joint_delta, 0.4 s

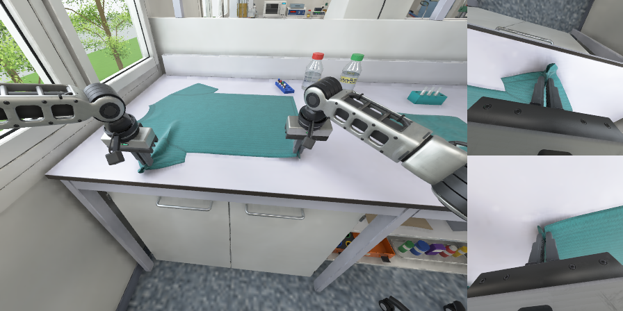R joints 72 24 -66 72 59 -88 41, 594 -151 29, 25 0 -97, 0 100 0, 6. L joints 107 58 -119 101 87 -64 44, 490 300 33, 22 0 -97, 0 100 0, 6. Torso joints 418. Base. Head 6 41. Camera 124 8 399, 75 7 -66, 10 -100 0

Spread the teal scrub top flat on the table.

R490523509553521462523502 L513506506531528453510501 B500500500
